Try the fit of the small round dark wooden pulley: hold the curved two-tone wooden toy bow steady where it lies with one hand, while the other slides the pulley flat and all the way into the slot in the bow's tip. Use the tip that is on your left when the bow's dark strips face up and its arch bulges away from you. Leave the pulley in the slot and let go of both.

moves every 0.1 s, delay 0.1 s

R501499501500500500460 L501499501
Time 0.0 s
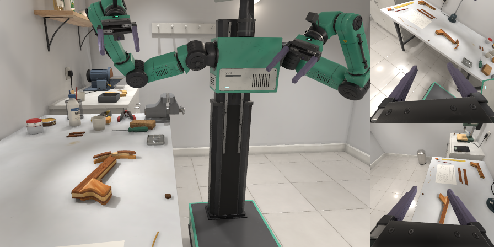C516 R457501428522556420403510480080e452524518 L571519446431565467437470572080e658531488

R503504499502502500460
R507513494505505500460
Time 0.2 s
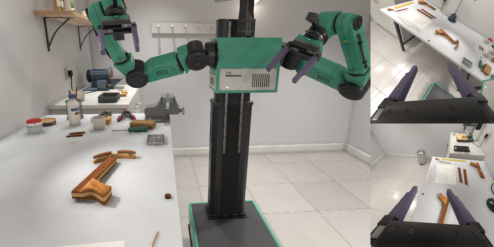C516 R457501428522557421402510480062e452524518 L571519446431565467437470571080e658531488

R513524488507508500487
R518535481509510500500 L501500501
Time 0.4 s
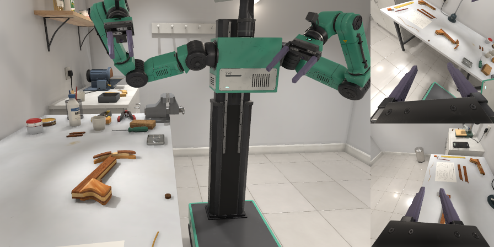C516 R459505426518560422402511485034e451524518 L571519446431565467437470571080e658531488

R521542478510511500500
R522543478510511500500
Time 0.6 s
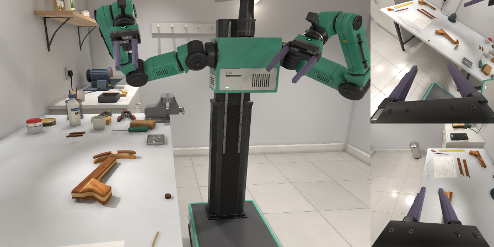C516 R463514421512566426401512494034e451523518 L571519446431565467437470571080e658531488

R523543478510511500500
R523543478510511500500
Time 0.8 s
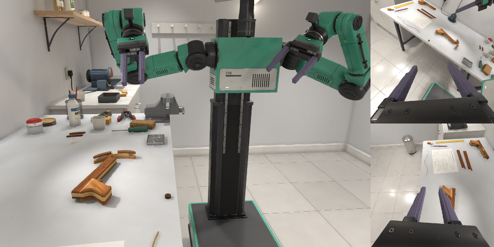C516 R467523416507571430401512503034e451521517 L571519446431565467437470571080e658531488

R523543478510511500500
R523543478509511500500
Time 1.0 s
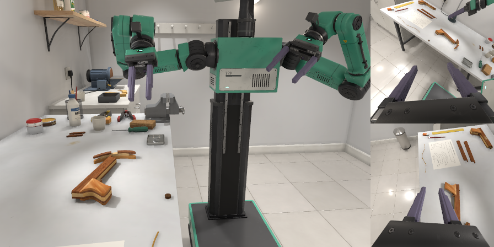C516 R472533411501577436401511512034e450516513 L571519446431565467437470571080e658531488

R523543478509511500500
R523543478510511500500
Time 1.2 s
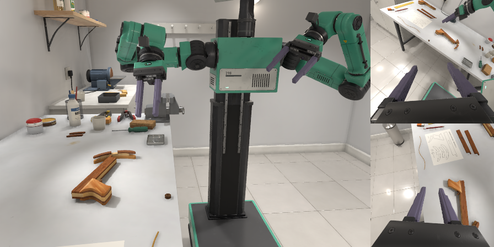C516 R477542406496581442403510521034e449510506 L571519446431565467437470571080e658531488

R523543479510510500500
R522544480510510499500e527464448
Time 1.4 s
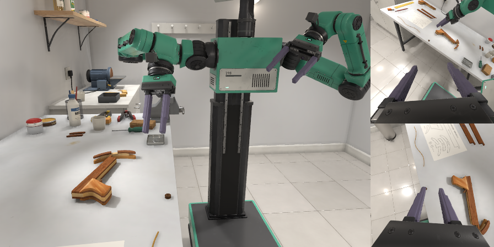C516 R481552401491586449405508529034e451501497 L571519446431565467437470571080e658531488

R519545482510511499500e535470448
R514546485509511500500e540479451
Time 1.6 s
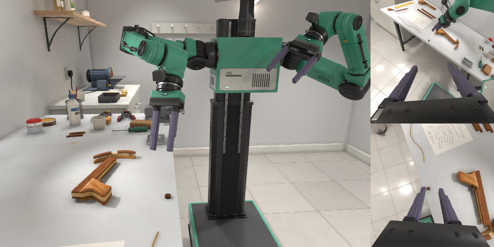C516 R486562396488589457407506537034e456493486 L571519446431565467437470571080e658531488

R510543491508510500500e536492460
R505535495506508500500e527502471
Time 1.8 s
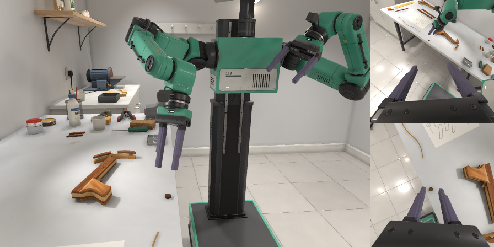C516 R488572393485592465411502545034e465488475 L572519446431565467437470571080e658531488

R501525499504505499500
R500516500
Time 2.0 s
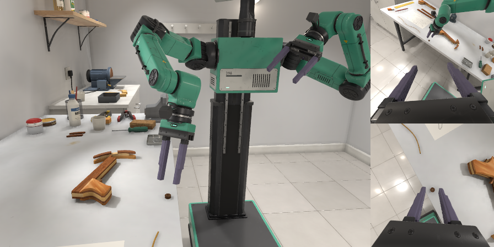C516 R489579392483594470413500550034e471488469 L572519446431565467437469571080e658531488

R500508500500501500500
hold
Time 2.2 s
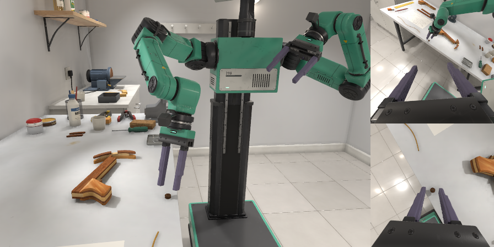C516 R489582392483594471414500551034e472490467 L571519446431565467437470571080e658531488

hold
hold
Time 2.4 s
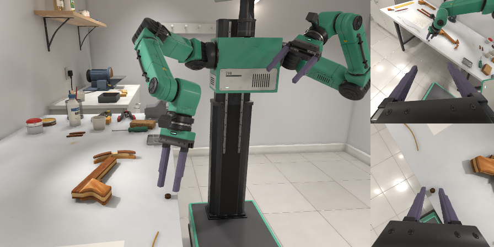C516 R489583392482594471414500551034e473490466 L572519446431565467437470571080e658531488

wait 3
R500498502
hold
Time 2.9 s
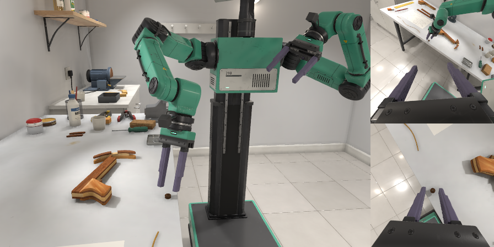C516 R489583392483594471414500551034e473490466 L572519446431565467437470571080e658531488

hold
hold
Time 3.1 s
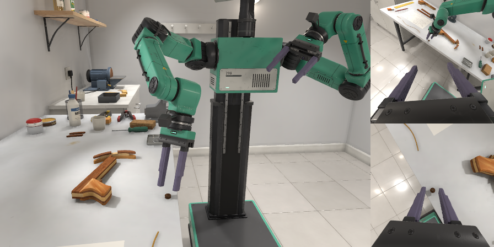C516 R489582392483594471414500551034e472490466 L572519446431565467437469571080e658531488

R500503501500500500496
R499507501
R499510501
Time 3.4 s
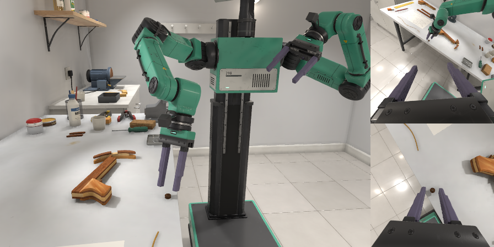C516 R489583392483594471414500551032e472490466 L572519446431565467437470571080e658531488

R499511501
R499509501
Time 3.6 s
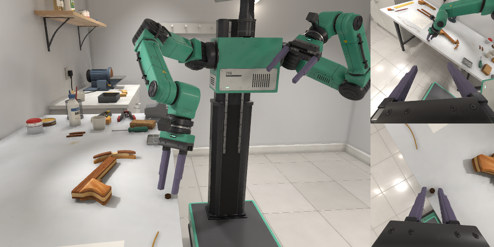C516 R489585392483594471414500551030e473491466 L572519446431565467437469571080e658531488

R500505501
hold
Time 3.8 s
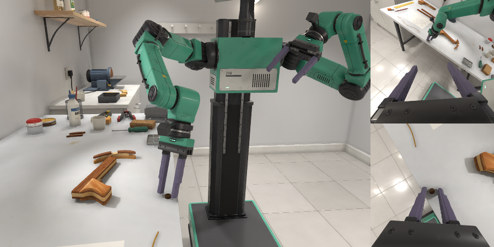C516 R488588392482594471414500551030e473492465 L572519446431565467437469571080e658531488

hold
hold
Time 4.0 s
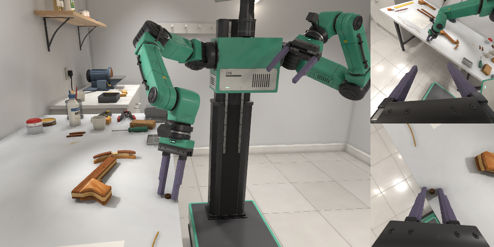C516 R488588392483594471414500551030e473493465 L572519446431565467437470571080e658531488

R500499501500500499496
hold
R500499501500501500483
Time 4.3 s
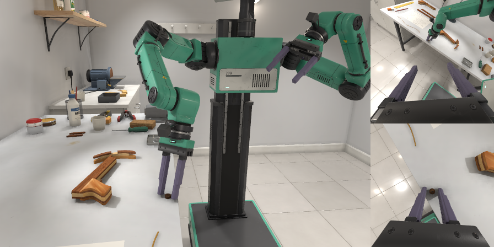C516 R488588392483594471414500551030e473493465 L572519446431565467437469571080e658531488

hold
hold
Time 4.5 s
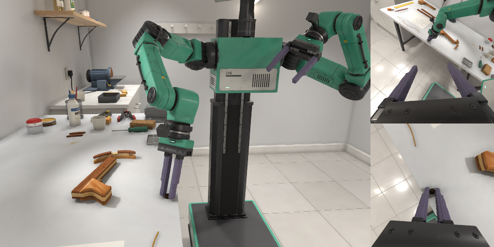C516 R488588392483594471414500552015e473493465 L571519446431565467437470571080e658531488

hold
hold
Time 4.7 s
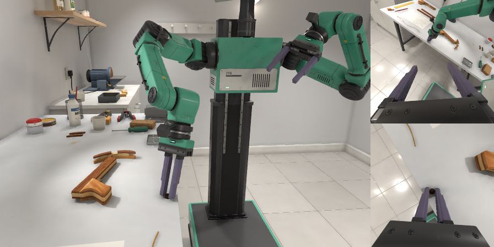C516 R488588392483594471414500552015e473493465 L572519446431565467437469571080e658531488

hold
R498491502 L490500502498502502460
R495481505499501500500 L478502503495504504460
